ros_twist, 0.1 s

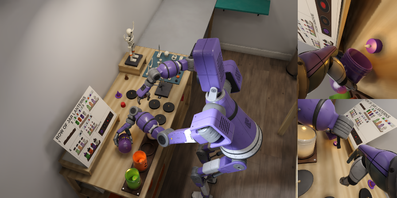R 546 -102 153, 0 0 -100, 65 76 0, 34, tips 15 13 124, 16 80 126, 7 44 74, -10 40 66. L 575 208 67, -35 66 -66, -88 -47 0, 76, tips 15 1 125, 21 -90 126, 5 -90 125, -13 -89 121. Base. Camera 54 939 1552, 26 -59 -77, -94 -34 -6

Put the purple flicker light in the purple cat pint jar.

right_twist: {linear: {x: 0.000, y: 0.000, z: 0.000}, angular: {x: 0.00, y: 0.00, z: 0.00}}
right_gripper: {position: 0.034}
right_thumb: {thumb_x: 0.000, thumb_y: 0.000, thumb_z: 0.000}
right_index: {index_x: 0.000, index_y: 0.000, index_z: 0.000}
right_middle: {middle_x: 0.000, middle_y: 0.000, middle_z: 0.000}
right_ring: {ring_x: 0.000, ring_y: 0.000, ring_z: 0.000}
left_twist: {linear: {x: 0.003, y: -0.006, z: 0.007}, angular: {x: 0.06, y: 0.07, z: 0.00}}
left_gripper: {position: 0.061}
left_thumb: {thumb_x: 0.000, thumb_y: 0.000, thumb_z: 0.000}
left_index: {index_x: 0.000, index_y: 0.000, index_z: 0.000}
left_middle: {middle_x: 0.000, middle_y: 0.000, middle_z: 0.000}
left_ring: {ring_x: 0.000, ring_y: 0.000, ring_z: 0.000}
cmd_vel: {linear: {x: 0.000, y: 0.000}, angular: {z: 0.00}}
